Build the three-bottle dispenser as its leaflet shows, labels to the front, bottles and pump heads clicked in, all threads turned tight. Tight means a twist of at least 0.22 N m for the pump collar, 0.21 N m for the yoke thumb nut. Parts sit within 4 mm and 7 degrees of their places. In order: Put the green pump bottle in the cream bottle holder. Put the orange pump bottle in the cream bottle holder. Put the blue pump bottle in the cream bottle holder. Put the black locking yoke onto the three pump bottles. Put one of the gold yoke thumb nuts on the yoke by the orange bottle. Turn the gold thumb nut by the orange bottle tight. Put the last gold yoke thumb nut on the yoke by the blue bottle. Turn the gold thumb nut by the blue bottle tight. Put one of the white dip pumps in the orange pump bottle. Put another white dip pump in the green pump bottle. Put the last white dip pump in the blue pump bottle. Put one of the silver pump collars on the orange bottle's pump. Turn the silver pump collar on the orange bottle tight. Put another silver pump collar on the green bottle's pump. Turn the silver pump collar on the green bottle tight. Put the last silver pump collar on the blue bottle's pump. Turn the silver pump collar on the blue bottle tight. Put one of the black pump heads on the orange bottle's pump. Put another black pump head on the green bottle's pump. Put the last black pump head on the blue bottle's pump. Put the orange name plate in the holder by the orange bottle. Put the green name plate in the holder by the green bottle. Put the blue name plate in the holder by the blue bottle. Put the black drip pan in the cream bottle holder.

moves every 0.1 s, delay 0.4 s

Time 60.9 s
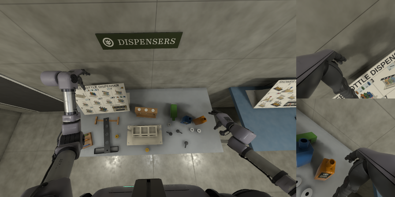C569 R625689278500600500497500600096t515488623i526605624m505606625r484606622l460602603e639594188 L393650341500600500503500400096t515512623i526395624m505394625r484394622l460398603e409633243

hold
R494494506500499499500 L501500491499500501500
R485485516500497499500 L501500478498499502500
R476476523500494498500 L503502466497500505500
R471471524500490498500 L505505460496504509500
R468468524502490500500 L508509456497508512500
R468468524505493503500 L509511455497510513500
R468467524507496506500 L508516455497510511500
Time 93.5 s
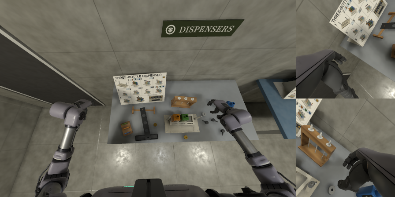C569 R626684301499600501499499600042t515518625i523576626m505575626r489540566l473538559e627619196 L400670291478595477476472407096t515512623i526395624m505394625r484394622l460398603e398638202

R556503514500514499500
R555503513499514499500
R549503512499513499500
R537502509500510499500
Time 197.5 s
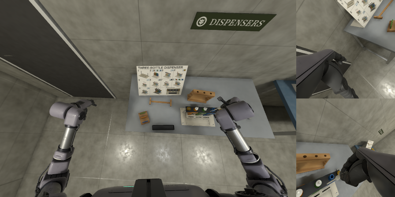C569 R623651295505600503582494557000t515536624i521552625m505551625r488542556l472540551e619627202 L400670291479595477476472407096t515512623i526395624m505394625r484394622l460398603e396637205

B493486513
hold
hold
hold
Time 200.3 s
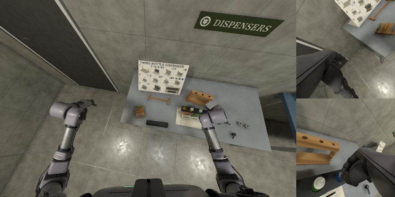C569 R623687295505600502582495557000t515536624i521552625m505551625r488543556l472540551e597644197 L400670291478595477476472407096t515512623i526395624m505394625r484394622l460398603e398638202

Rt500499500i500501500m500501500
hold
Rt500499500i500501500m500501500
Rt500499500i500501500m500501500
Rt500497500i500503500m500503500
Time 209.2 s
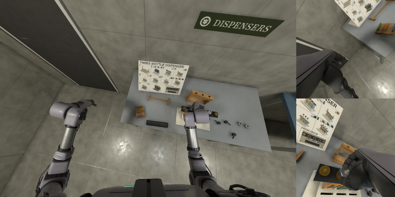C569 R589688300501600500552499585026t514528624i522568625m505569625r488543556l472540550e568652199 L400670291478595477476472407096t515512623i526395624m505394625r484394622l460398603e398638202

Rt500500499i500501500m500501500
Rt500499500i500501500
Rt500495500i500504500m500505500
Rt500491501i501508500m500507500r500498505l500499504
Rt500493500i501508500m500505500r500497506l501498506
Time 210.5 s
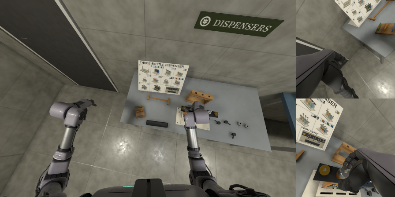C569 R589688300501600500552499585044t514518624i523577625m505577625r489540565l473538558e568652199 L400670291478595477476472407096t515512623i526395624m505394625r484394622l460398603e398638202

R536501476m500492499
R531502488m500490499
R524501514i499492500m500498500
R510499530m500501500
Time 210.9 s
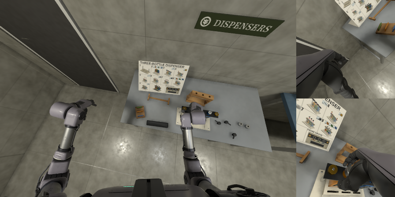C569 R585689298500600501552499585048t515518625i523576625m505584626r489540566l473538559e561653197 L400669291478595477476472407096t515512623i526395624m505394625r484394622l460398603e398638202

R491498527i500499500
R476501517i500501500
R472500517i500501500
R470499509t506506500
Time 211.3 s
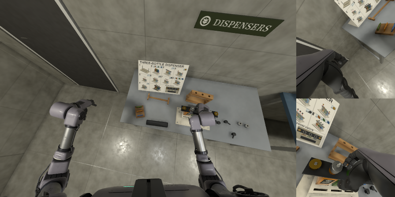C569 R597689299500600500552500585043t515518625i523576625m505575625r489540566l473538560e578650195 L400670291478595477476472407096t515512623i526395624m505394625r484394622l460398603e398638202

R470499490t506509499
R484501473t502503499
R509501473t499500500
R529500479
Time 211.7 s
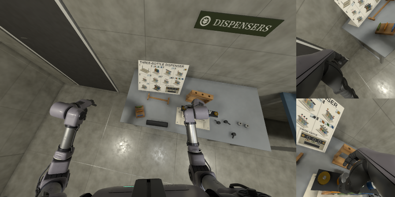C569 R589689305500600499552501585051t511510625i523576625m505576625r489540566l473538560e568653205 L400670291478595477476472407096t515512623i526395624m505394625r484394622l460398603e398638202

R537501476499501500500m500493499
R532502488m500491499
R524501514i499491500m500497500
R510499530i500497500m500500499
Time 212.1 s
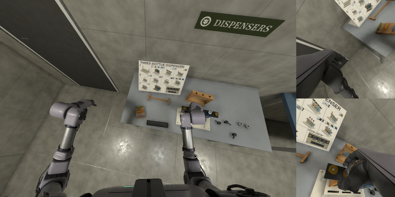C569 R583689299500600501552499585046t516518624i523576625m505583626r489540566l473538560e561653198 L400669291478595477476472407096t515512623i526395624m505394625r484394622l460398603e398638202

R491498526m500501500
R476501517i500501500
R471500517t503501500
R470499510t507505500
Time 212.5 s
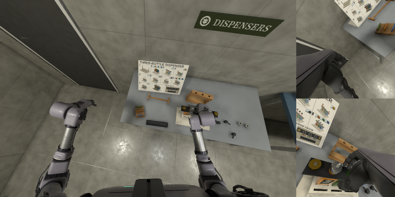C569 R597689299500600500553500585043t515517625i523576626m505575625r489540566l473538560e579650194 L400670291478595477476472407096t515512623i526395624m505394625r484394622l460398603e398638202

R470499490t506509500
R485501473t501503500
R508501473t499500500
R529500480
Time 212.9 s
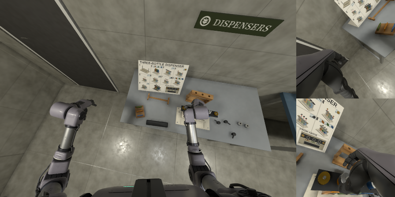C569 R589689305500600499552501585051t511510624i523576626m505576625r489540566l473538560e568653204 L400670291478595477476472407096t515512623i526395624m505394625r484394622l460398603e398638202

R537501476
R532502487m500491498
R524501513i499492499m500497499
R510499531m500500499
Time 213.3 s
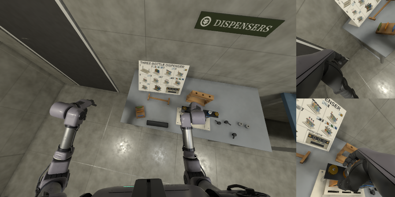C569 R585689298500600501552499585047t515518624i523576626m505584627r489540566l473538560e561653197 L400669291478595477476472407096t515512623i526395624m505394625r484394622l460398603e398638202

R491498528i500499500m500501501
R476501517i500501500m500501501
R472501517
R477499517t506506500
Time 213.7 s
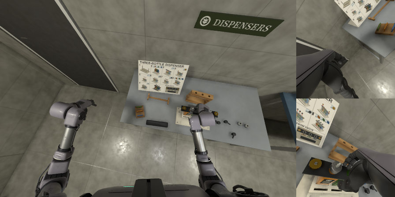C569 R597689298500600500553500585043t515517624i523576625m505575625r489540566l473538560e578650194 L400670291478595477476472407096t515512623i526395624m505394625r484394622l460398603e398638202

Rt506509500
R498500501t502504500
Rt500501500
Rt499499500
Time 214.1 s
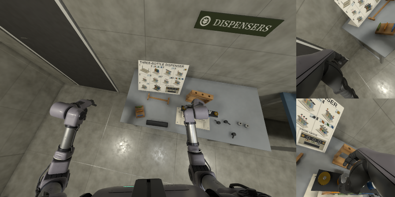C569 R588689307500600500553500585049t513512624i523576625m505576626r489540566l473538560e568653205 L400670291478595477476472407096t515512623i526395624m505394625r484394622l460398603e398638202

Rt499499500
R498500497
R488500486
R481500474
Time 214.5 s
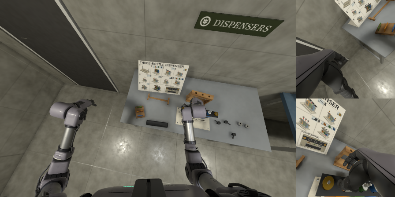C569 R587689308500600500553500585043t516518624i523577625m505576626r489540566l473538560e564653207 L400670291478595477476472407096t515512623i526395624m505394625r484394622l460398603e398638202

R496501472
R520500477
R535500478
R535501479m500490498
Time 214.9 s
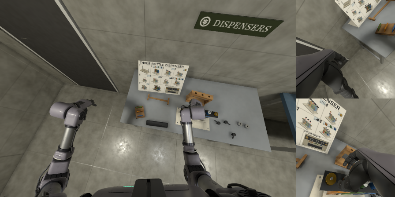C569 R585689306500600500553500585044t515518624i523577625m505576626r489540566l473538560e562653204 L400670291478595477476472407096t515512623i526395624m505394625r484394622l460398603e398638202

R528502500i499492500
R519501525i499493500m500499500
R500499531i500498500m500501500
R482499522i500501500
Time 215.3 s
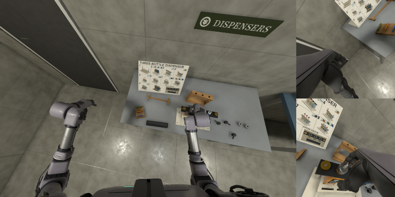C569 R591689295500600500552499585048t515518624i524584625m505578626r489540566l473538560e569652194 L400670291479595477476472407096t515512623i526395624m505394625r484394622l460398603e398638202

R473500516i500501500
R471499516
R470499500t506508500
R475501479t503506500
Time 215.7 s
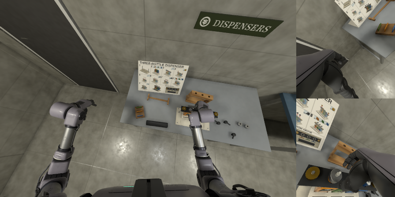C569 R595689302500600500553500585044t512516624i523575625m505576625r489540566l473538560e577651199 L400670291478595477476472407096t515512623i526395624m505394625r484394622l460398603e398638202

R496502471t500501500
R520500477
R535500478
R535501479m500490499
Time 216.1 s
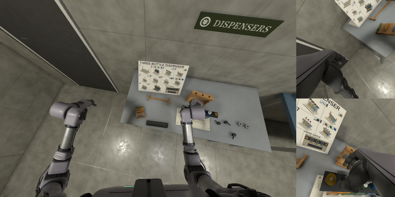C569 R583689304500600500553500585044t515517624i523576625m505576625r489540566l473538560e562653204 L400670291478595477476472407096t515512623i526395624m505394625r484394622l460398603e398638202

R528501500m500494499
R519500525i499494500m500499500
R500499531i500499500m500501500
R482500521
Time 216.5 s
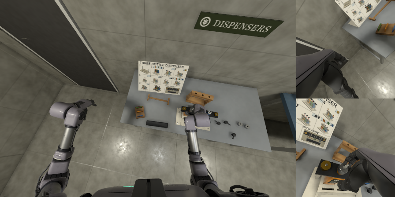C569 R589689296500600501552499585049t515518624i524583626m505580626r489540566l473538560e569652194 L400670291479595477476472407096t515512623i526395624m505394625r484394622l460398603e398638202

R473501516
R470499516t505503500
R470499500t507508500
R475500479
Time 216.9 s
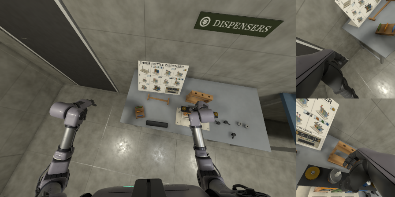C569 R595689302500600500553500585044t512516624i523576626m505576625r489540566l473538560e577651199 L400670291478595477476472407096t515512623i526395624m505394625r484394622l460398603e398638202

R496502471t500501500
R520500478
R535500478
R538501477m500492499
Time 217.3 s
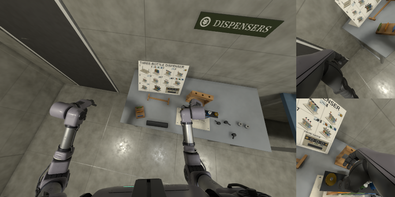C569 R585689306500600500553500585045t515516624i523576625m505576625r489540566l473538560e562653204 L400670291478595477476472407096t515512623i526395624m505394625r484394622l460398603e398638202

R528502499m500494499
R519500525i499494500m500499500
R501499532i500499500
R482500522
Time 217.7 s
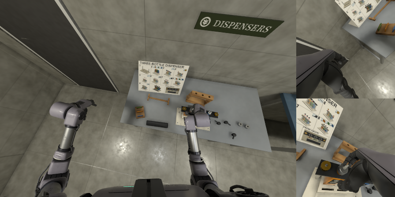C569 R591689295500600500552499585048t515517624i524583626m505578626r489540566l473538560e569652194 L400670291479595477476472407096t515512623i526395624m505394625r484394622l460398603e398638202

R472501516
R473499516501498500500t505503500
R485499507501490500500t508508500
R500501491500480500500t505508500
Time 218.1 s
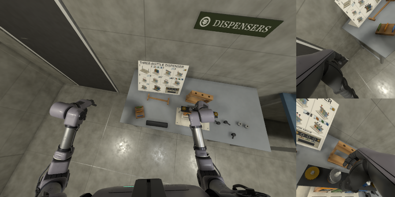C569 R597689302500600500553500585043t515517624i523576626m505576625r489540566l473538560e578651199 L400670291478595477476472407096t515512623i526395624m505394625r484394622l460398603e398638202

R509502481500473500500t501502500
R508501482500470500500t499499500i500498500m500498500
R505500489500479500500i499494500m500495500
Rt499499500i499491500m500491500
